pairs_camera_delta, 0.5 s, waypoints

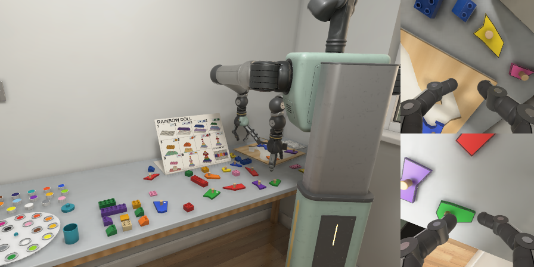R 366 165 1276, 0 94 33, 47 -29 83, 24, tips 0 -22 145, 23 102 129, 0 20 146, -23 102 129. L 257 31 1587, 3 96 27, -89 -10 45, 24, tips 0 22 145, 23 -102 129, 0 -20 147, -23 -103 129. Base. Camera 608, 3 -95 -30

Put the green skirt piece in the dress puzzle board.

R: position x=+2 y=+34 z=-36 rotation rx=+0.8 ry=-8.9 rz=-3.3 grip=+1 thumb thumb_x=+0 thumb_y=+0 thumb_z=+0 index index_x=+0 index_y=+0 index_z=+0 middle middle_x=+0 middle_y=+0 middle_z=+0 ring ring_x=+0 ring_y=+0 ring_z=+1 | L: position x=+0 y=+0 z=+0 grip=+1 thumb thumb_x=+0 thumb_y=+1 thumb_z=+0 index index_x=+0 index_y=+0 index_z=+0 middle middle_x=+0 middle_y=+1 middle_z=+0 ring ring_x=+0 ring_y=+0 ring_z=+0 | base forward=+0 left=+0 turn_left=+0.0
